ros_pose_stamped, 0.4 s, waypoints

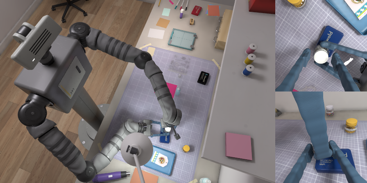R 629 -2 48, 85 34 -39, 37 -93 0, 40. L 635 0 81, 0 0 -100, -87 -50 0, 56. Camera 628 -320 1262, -20 38 -90, 94 34 -6
right_pose: {position: {x: 0.6286, y: -0.0019, z: 0.0481}, orientation: {x: -0.819, y: -0.157, z: -0.542, w: 0.104}}
right_gripper: {position: 0.0403}
left_pose: {position: {x: 0.6351, y: 0.0001, z: 0.0807}, orientation: {x: 0.865, y: -0.502, z: 0.002, w: 0.001}}
left_gripper: {position: 0.0558}

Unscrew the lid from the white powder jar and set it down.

right_pose: {position: {x: 0.6289, y: -0.0021, z: 0.0484}, orientation: {x: -0.819, y: -0.157, z: -0.542, w: 0.104}}
right_gripper: {position: 0.0305}
left_pose: {position: {x: 0.6351, y: -0.0002, z: 0.0807}, orientation: {x: 0.865, y: -0.502, z: -0.001, w: 0.000}}
left_gripper: {position: 0.0024}
